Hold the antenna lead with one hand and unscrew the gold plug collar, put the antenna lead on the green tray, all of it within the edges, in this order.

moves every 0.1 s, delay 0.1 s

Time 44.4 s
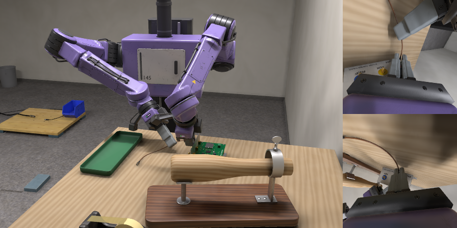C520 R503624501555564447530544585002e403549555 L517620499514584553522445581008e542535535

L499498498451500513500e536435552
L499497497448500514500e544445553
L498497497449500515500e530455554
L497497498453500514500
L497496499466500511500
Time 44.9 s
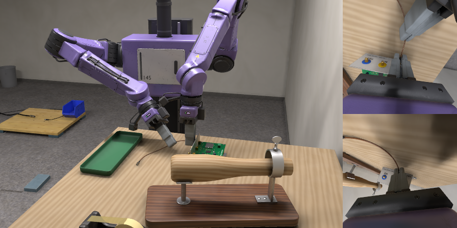C520 R503623501555564447530544584002e403549555 L517621498497599485526515595008e554512554

L498496500479500507507
L498497501491500503500
hold
hold
L501500500502500499500
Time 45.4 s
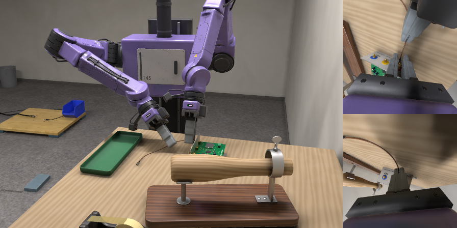C520 R503623501555564447530544584002e403549555 L516620498489591461524541588015e546505566

L500501501515500495500
L501501502530500491500
L503501502544500488500e523533446
L504501503551500486500e494542444
L501499504554500486500e471551445
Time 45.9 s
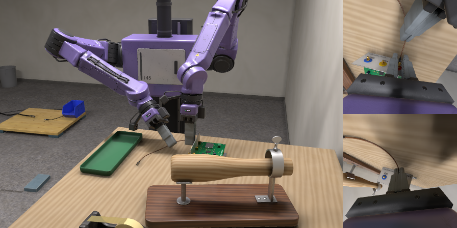C520 R503624501555565447530544584002e403549555 L517621498499600493526507596015e554510556

L498498506552500487500
L498497504544501489500
L500499502531501492500
L501500501518501495491
hold
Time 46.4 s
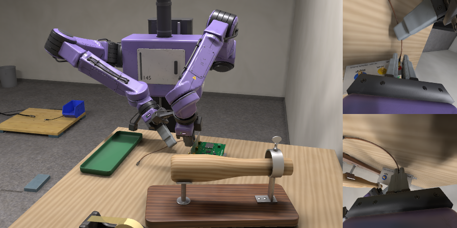C520 R503624501555565447530544585002e403549555 L517620499514584553522445581013e544532536

hold
L500500502501500500500
L499500501493500502500
L499499500478500506500
L499499499462499510500e527441539
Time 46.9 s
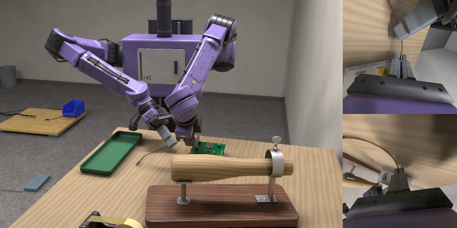C520 R503624501555564447530544585002e403549555 L517620499515583553522445580008e543535535

L500499498451499513500e545438548
L499498497447500515500e547444553
L498497497448501515500
L496497498452501514500
L497497499463501511500
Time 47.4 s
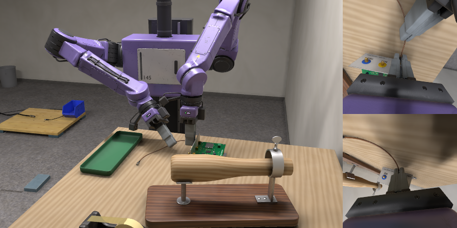C520 R503623501555564447530544584002e403549555 L517621498497599486526515595008e556512553

L498496500478500507500
hold
hold
L499497502500500500500
hold
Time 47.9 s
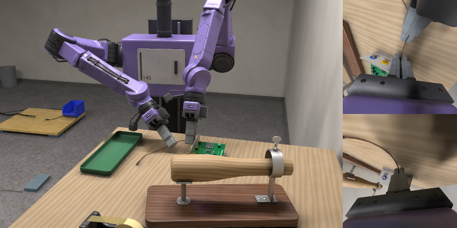C520 R503624501555565447530544585002e403549555 L516621497489591461524541588008e546505566

L499498501500500500507
hold
hold
hold
L501500500503500499500
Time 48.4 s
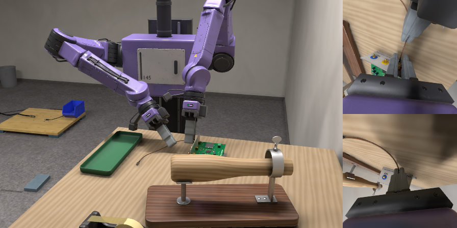C520 R503623501555564447530544584002e403549555 L516620498489591461524541588015e546505566

L501501501515500495500
L501501502530500491500
L503502503544500487500e522534447
L504501503553500486500e489543444
L501499504555500486500e462551447
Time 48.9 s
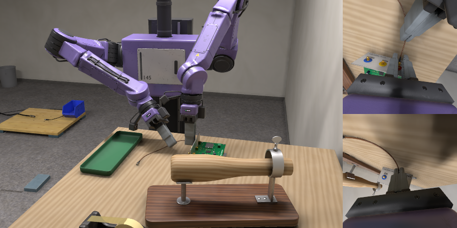C520 R503624501555565447530544584002e403549555 L517621498500600493526506596015e555510556

L497497505553501487500e456562448
L497497504543502489500
L499499503530502493500
L501500501517501496491
hold
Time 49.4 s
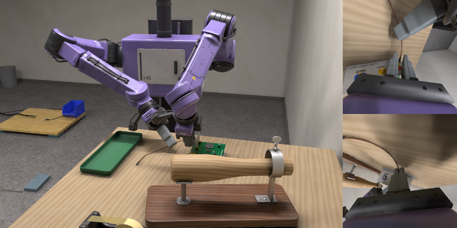C520 R503624501555564447530544585002e403549555 L517620499514583553522445580015e542532537

hold
hold
L499499501492500502500
L498499500476500506500
L498499499461499511500
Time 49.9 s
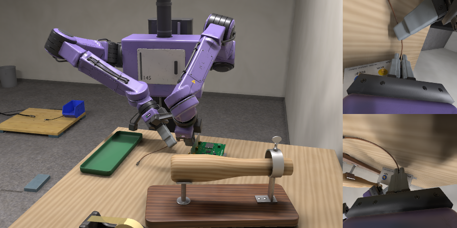C520 R503624501555564447530544585002e403549555 L517620499514584553522445581008e541535535

L498498498451500513500e525432556
L499497497448500514500e532441558
L499497497449500514500e522453557
L498497498453500514500
L498497499466501511500
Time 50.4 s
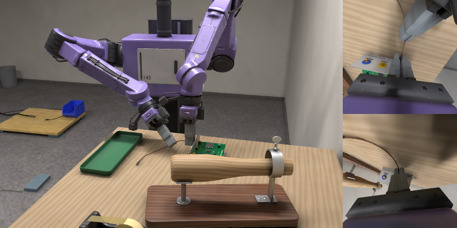C520 R503623501555564447530544584002e403549555 L517621498497599485526515595008e550511555

L498497500479500507507
L499497501491500503500
hold
hold
L501501500503500499500
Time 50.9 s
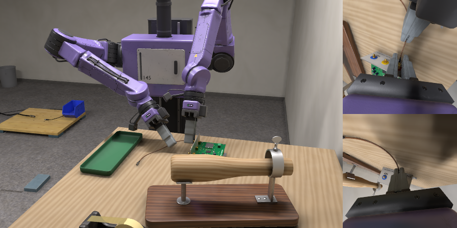C520 R503623501555564447530544584002e403549555 L516620498489591461524541588015e544505567

L500501501515500495500
L500501502530500491500
L502501502543500488500
L504500503551499486500e500543441
L503499503553500486500e476553442
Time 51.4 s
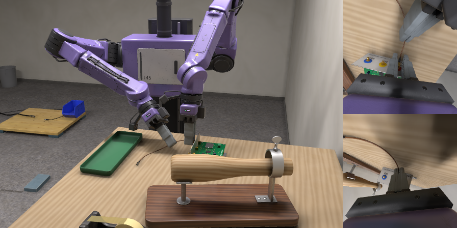C520 R503623501555564447530544584002e403549555 L517621498499600493526507596015e551509557

L499498505552501486500
L498498504544501489500
L499499503531501492500
L501500501518501495491
hold
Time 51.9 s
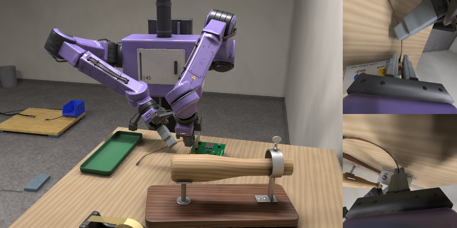C520 R503624501555564447530544585002e403549555 L517620499514584553522445581011e543531537

hold
hold
L500500501493500502500
L499499500478500506500
L499499499463499511500
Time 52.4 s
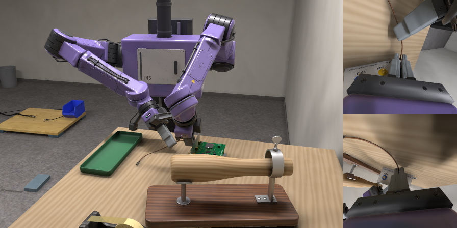C520 R503624501555564447530544585002e403549555 L517620499515584553522445580008e541535535

L499498498453500513500e529434553
L499497497448500514500e537442556
L498497497449500514500
L498497498452500514500
L498497499464500511500
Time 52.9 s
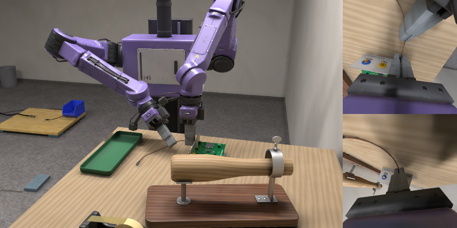C520 R503623501555564447530544584002e403549555 L517621498497599487526513596008e551511554

L498497500478500507507
L499497501490500503500
hold
hold
hold
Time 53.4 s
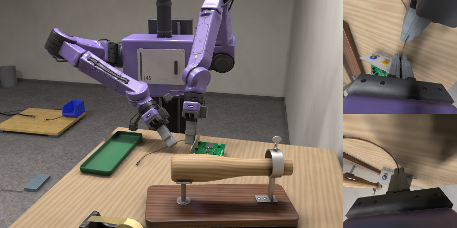C520 R503624501555565447530544585002e403549555 L516621497489591461524541588013e544505567

hold
L500500500502500500500
L500501500514500496500
L501501501528500492500
R500500500 L502501502542500488500
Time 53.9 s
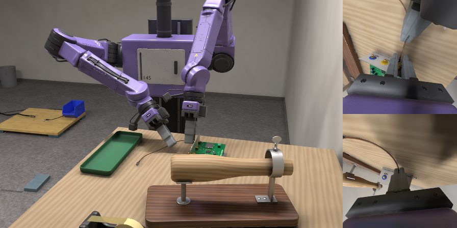C520 R503623501555564447530544584002e403549555 L516620498491594468525533591015e546505566

L504501503550500486500e500541442
L502499504553500485500e480552441
L499498505552501486500e470562443
L498498504546501488500
L500499502533501492500
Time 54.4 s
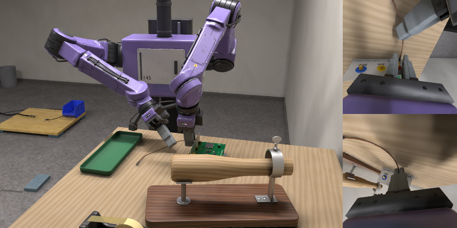C520 R503624501555564447530544584002e403549555 L517620499510593536524462590015e547522543

L501500501519501495491
hold
hold
hold
L499500501495500501500
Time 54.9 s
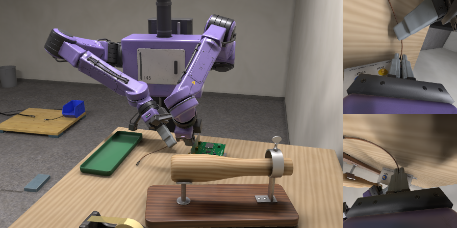C520 R503624501555564447530544585002e403549555 L517620499515581556522442578008e542536534

L499499500480500506500
L499499499465499510500e523443538
L499499498453499513500e540436548
L499498497448500514500e545443553
L498497497448501514500
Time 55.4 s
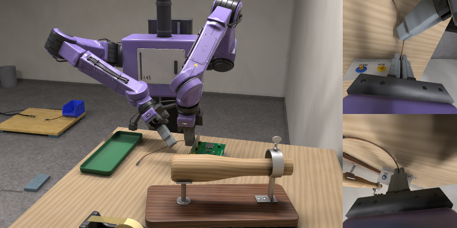C520 R503623501555564447530544584002e403549555 L517621499506598520525480595008e548521544

L497497498451501514500
L497497499460500512500
L497496500476500508500
L498497501489500504500
hold
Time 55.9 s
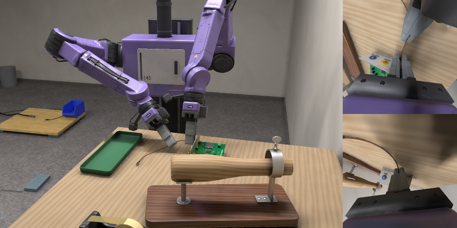C520 R503624501555564447530544585002e403549555 L516621497490592462524540589008e547505565

hold
hold
L499498501500500500507
hold
L500499501501500499500
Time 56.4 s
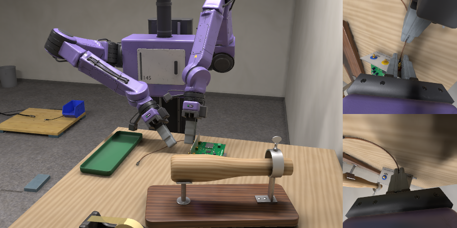C520 R503624501555564447530544585002e403549555 L516620497489591461524541588015e546505566

L501501501513500496500
L501501501527500492500
L503501502541499488500e528530448
L504501503550500486500e497539445
L502499504554500486500e474550444
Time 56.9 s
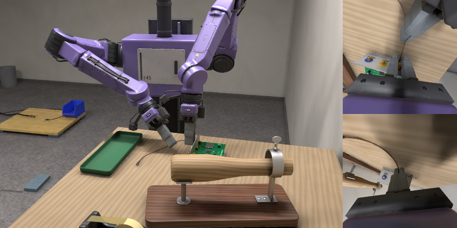C520 R503624501555565447530544584002e403549555 L517621498499599490526510596015e554509557

R499500500 L498498505553501487500
L497498504547501489500
L499499503534501492500
L501500502520501495491
L501500502509501497500
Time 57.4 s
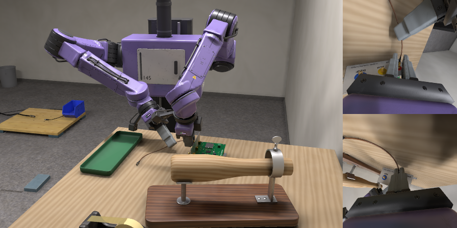C520 R503624501555565447530544585002e403549555 L517620499514584552522446581014e544531537

hold
hold
L500500501496500501500
L499499500482500505500
L499499499466499509500e523445536
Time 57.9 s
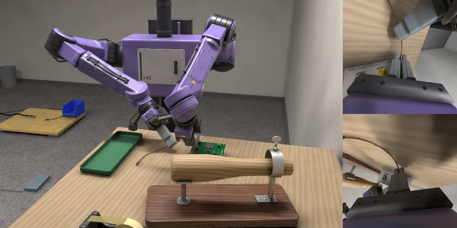C520 R503624501555564447530544585002e403549555 L517620499515583554522444580008e542535534

L500499498453499513500e541436547
L500498497446500514500e551442552
L498497497446501515500e536451555
L497497498450501515500
L496496499463501512500
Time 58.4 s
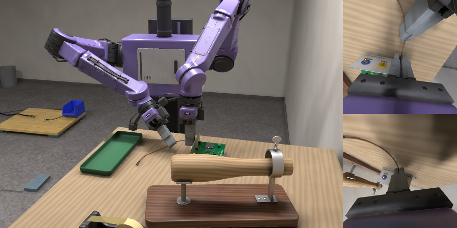C520 R503624501555564447530544584002e403549555 L517621498498599488526512596008e556513552

L497496500477500508507
L498497501489500503500
L500499502497500501500
L502501501511500496500e516507485
L502502501527499492500
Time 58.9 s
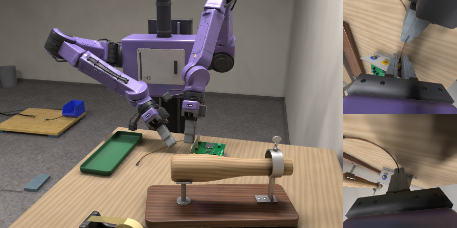C520 R503623501555564447530544584002e403549555 L516620498489592461525540588015e548505566

L502501502542499488500e525531449
L503501503552500486500e495541445
L502499505555500486500e464549446
L498498506554501487500e456559448
L496497505546501489500
